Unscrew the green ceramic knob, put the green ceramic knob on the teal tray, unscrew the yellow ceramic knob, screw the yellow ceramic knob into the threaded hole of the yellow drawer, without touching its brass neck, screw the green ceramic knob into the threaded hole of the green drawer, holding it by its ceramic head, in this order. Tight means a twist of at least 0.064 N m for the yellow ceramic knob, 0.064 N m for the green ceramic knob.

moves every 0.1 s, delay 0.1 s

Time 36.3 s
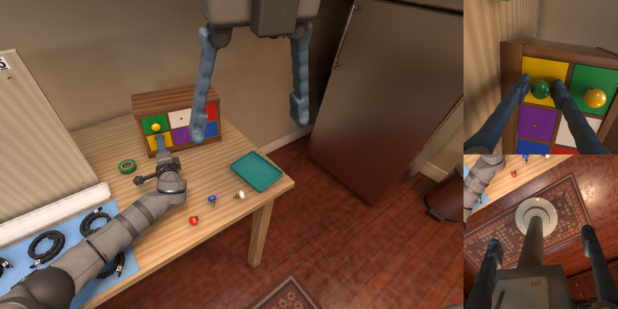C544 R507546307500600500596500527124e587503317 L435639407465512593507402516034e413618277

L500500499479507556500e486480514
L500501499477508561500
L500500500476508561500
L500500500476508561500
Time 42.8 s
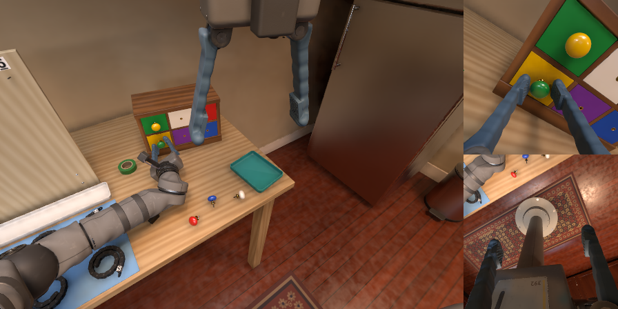C544 R507546307500600500596500527124e587503317 L435639406465512593590476537034e406607285

L499500500476508562500e495475516
L499500499476507561500e497474516
L500500499476507561500e498474516
L501500499476508561500e500474516
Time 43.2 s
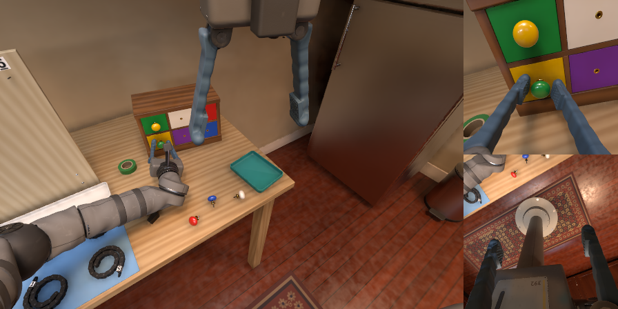C544 R507546307500600500596500527124e587503317 L435639406464512593584546527034e405600289

L500500500476508561500e502473516
L500500500476508561500e504473516
L501500500476508561500e506472516
L500500499477507558500e508474515
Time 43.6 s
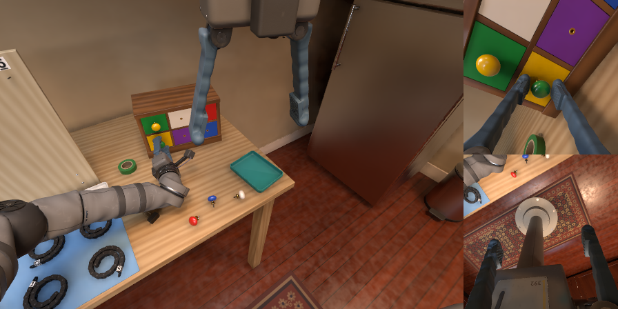C544 R507546307500600500596500527124e587503317 L435639406465511593517598494034e406588297

L499500500484504540500
L500500500492502520500
L500500500
L500500500499500500485
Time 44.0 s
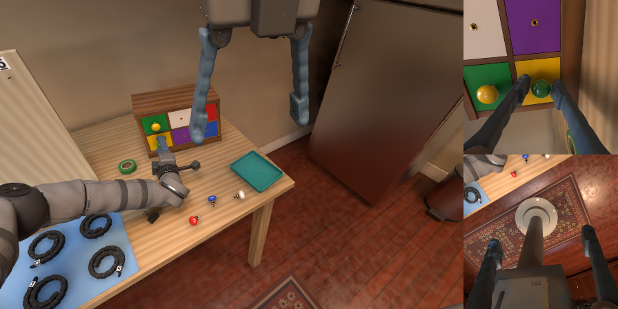C544 R507546307500600500596500527124e587503317 L435639406465511593481596481034e408584299

hold
L500500500
hold
hold
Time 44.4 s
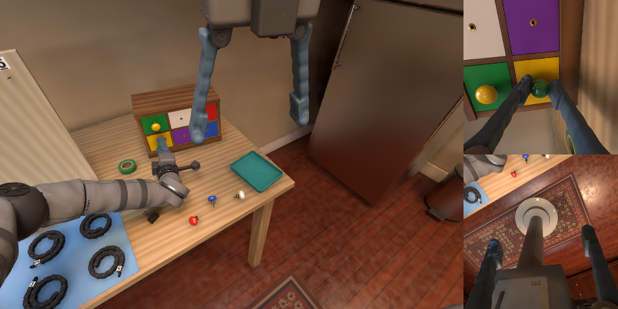C544 R507546307500600500596500527124e587503317 L435640406465512593482596481026e408584299

hold
L500499500501499497500
L500499500508497479490
L500499500516495458500
L500499500521493444500
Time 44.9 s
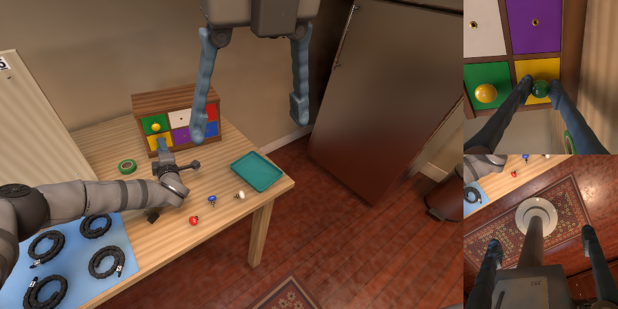C544 R507546307500600500596500527124e587503317 L435639406464512593489598484025e407585298

L500499500523492440500
L500499500523491439500e497525485
L500499500523491439500e499524486
L500499501524491439500e501524485
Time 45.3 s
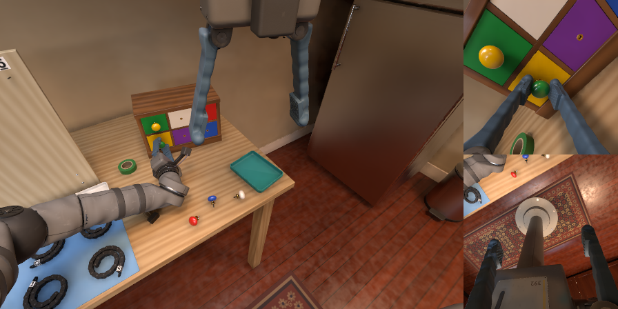C544 R507546307500600500596500526124e587503317 L435639406465513593566574515025e405596292

L500499501524491439500e503526484
L500500501524491439500e504526484
L500500500524491439504e506525484
L500500500524492439500
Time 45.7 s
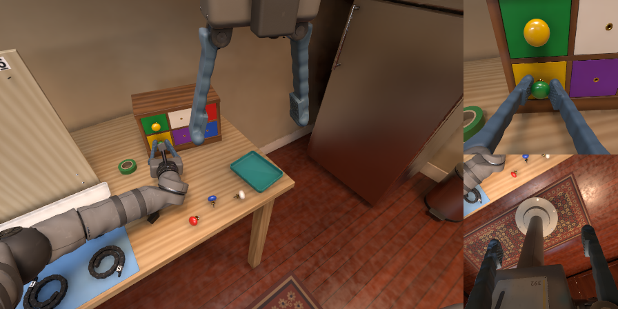C544 R507546307500600500596500527124e587503317 L435639406465513593593511534024e405603287

L500500501523492439500
L501500501523491439500
L501500501523491439500e514523486
L501500500523491439500e515521486
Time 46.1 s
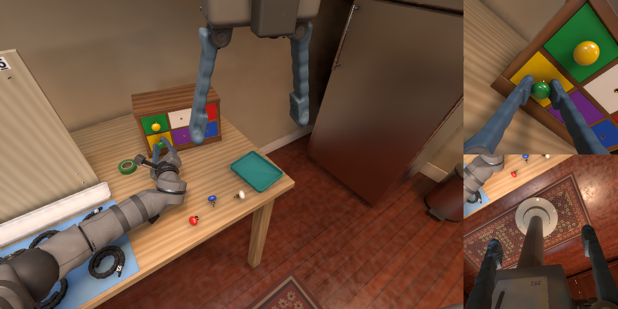C544 R507546307500600500596500526124e587503317 L435639406465513593568435534023e408612281

L502500500522492442504e515519487
L502499500516494459500
L502499500508497478512
L502499500503499492500
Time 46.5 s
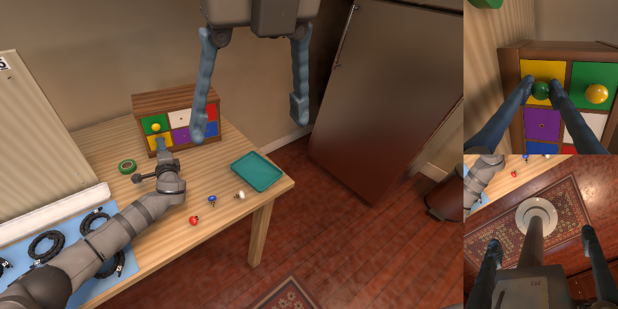C544 R507546307500600500596500526124e587503317 L434640406465512593502401514022e413619276

hold
hold
L500501500498501504500
L501500500491503522500
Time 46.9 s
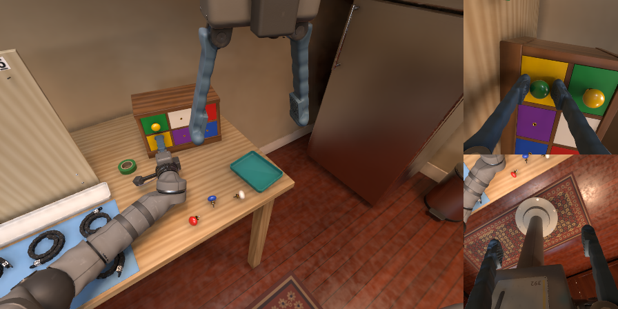C544 R507546307500600500596500527124e587503317 L435639407465512593498401512035e413619276

L501500500484505542500
L500500500479507556500e486480514
L499501499476508561500e485477516
L499500499476508561500e486476516
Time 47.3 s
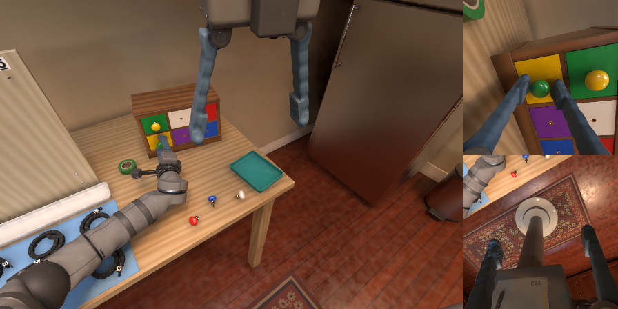C544 R507546307500600500596500527124e587503317 L435639406465512593540412526035e411616279

L500500499476508561500e489476516
L500500499476508561500e491476516
L500500500476508562500e493475516
L500500500476508562500e495475516
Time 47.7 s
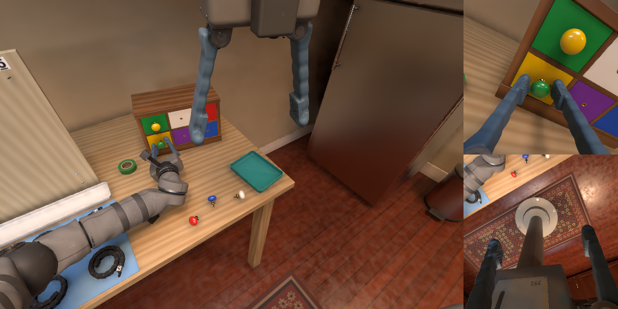C544 R507546307500600500596500527124e587503317 L435639406465512593592486537035e406605286

L500500500476508562500e497474516
L500500499476507561500e498474516
L500500499476507561500e500474516
L500500499476507561500e502473516
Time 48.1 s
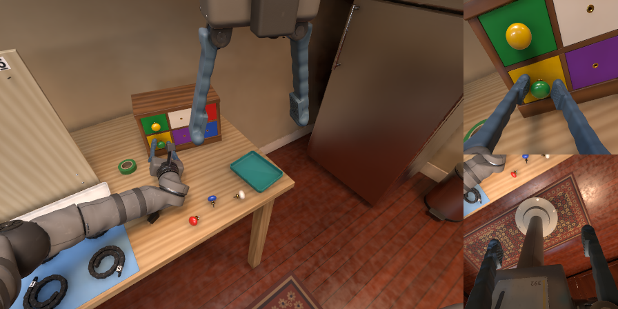C544 R507546307500600500596500527124e587503317 L435639406464512593574564521035e405596292

L500500500476508561500
L501500500476508561500
L500500500477507558500
L500500500484505540500
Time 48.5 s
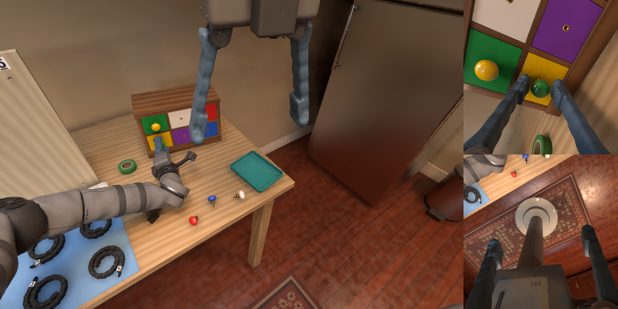C544 R507546307500600500596500527124e587503317 L435639406465511593517598495035e406588296

L500499500492502520500
hold
L500500500499500500484
hold
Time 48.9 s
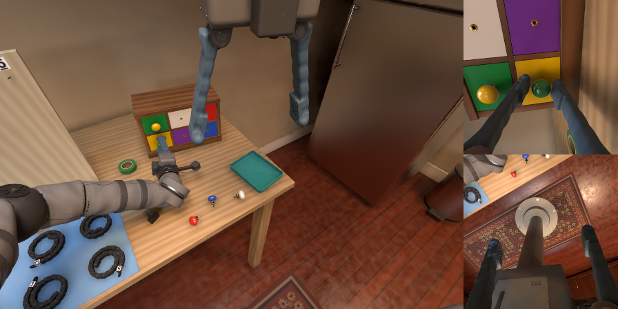C544 R507546307500600500596500527124e587503317 L435639405465511593481596481035e407584299

hold
hold
hold
hold
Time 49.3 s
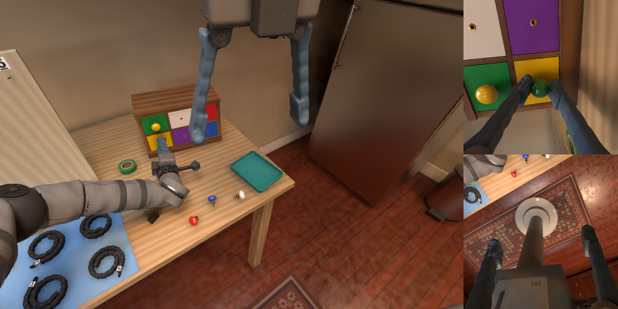C544 R507546307500600500596500527124e587503317 L435639405465512593482596481026e407584299

hold
hold
L500499501508497479490
L500499501516494457500e495517491
L500499501522492443500e494523487
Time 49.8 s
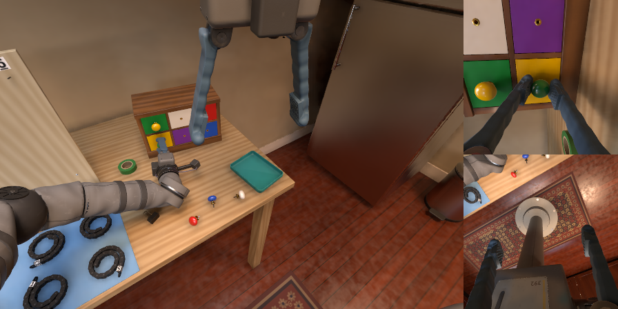C544 R507546307500600500596500526124e587503317 L435639406465512593505599489026e406587297

L500499501523492440500e495525486
L500499501524492439500e496526484
L500499500523492439500e497526484
L500499500523492439500e499525484
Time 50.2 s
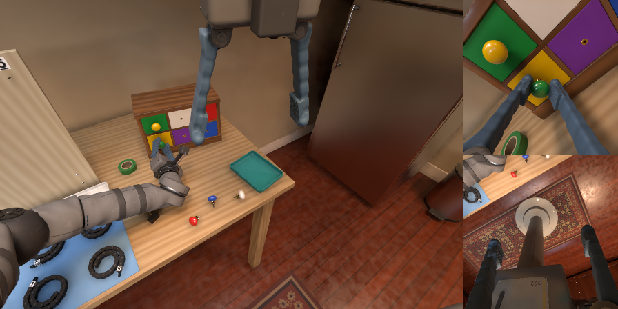C544 R507546307500600500596500526124e587503317 L435639406464512593565574515025e405594293

L500499501523492439500e502525484
L500500501524492439500e504525484
L500500501524491439500e506525484
L500500501524491439504e508524485
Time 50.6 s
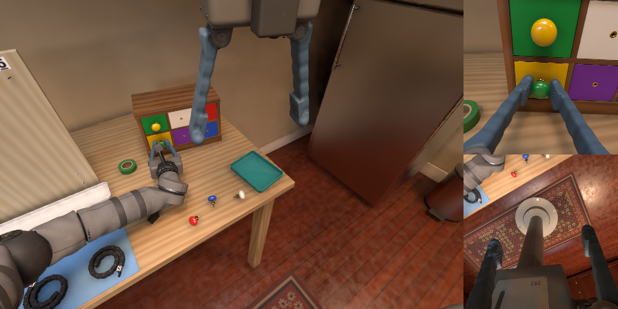C544 R507546307500600500596500527124e587503317 L435639406465513593594501535024e405603287

L500500501523491439500
L501500501523491439500
L501500501523492439500
L501499501524492439500e514521485
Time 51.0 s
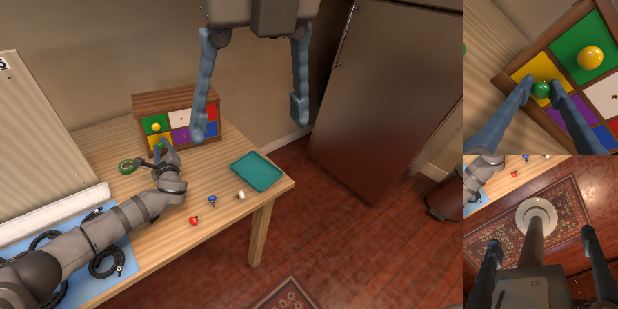C544 R507546307500600500596500527124e587503317 L435639406465513593553421531023e409614280

L501499500522492442504e514519487
L501499500516494459500
L501499500508497478512
L502498500503499492500
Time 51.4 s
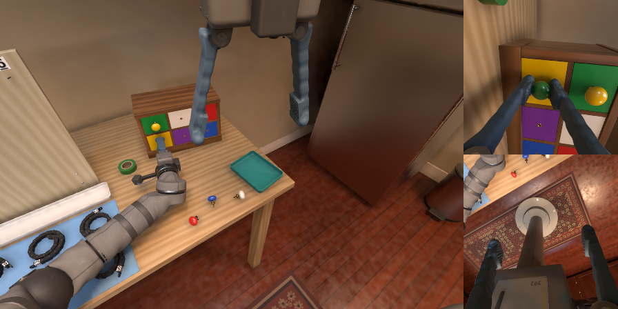C544 R507546307500600500596500526124e587503317 L435640406465512593500401513023e413619276

hold
hold
hold
L500502500
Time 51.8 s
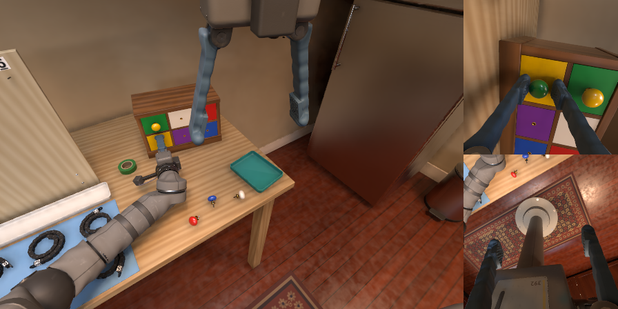C544 R507546307500600500596500527124e587503317 L435639407465512593498401512035e413619276

L499503500498501504500
L500502499492503522500
L500501499484505542500
L500500499479507556500e486480515
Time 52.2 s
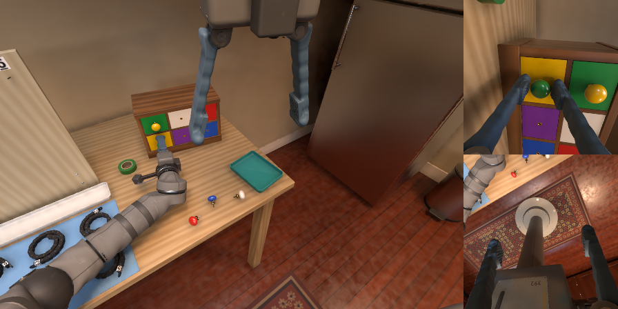C544 R507546307500600500596500527124e587503317 L435639406465512593514403518035e413619277

L499500500476508561500e485476516
L499500500476508561500e486475517
L500500500476508561500
L500500499476508561500
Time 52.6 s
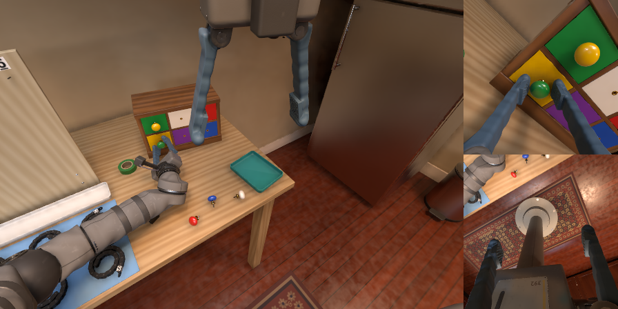C544 R507546307500600500596500527124e587503317 L435639406465512593582456537035e407609283

L500500499476508562500
L500500499476508562500e494474517
L500500500476508561500e496473518
L500500500476507561500e498473517
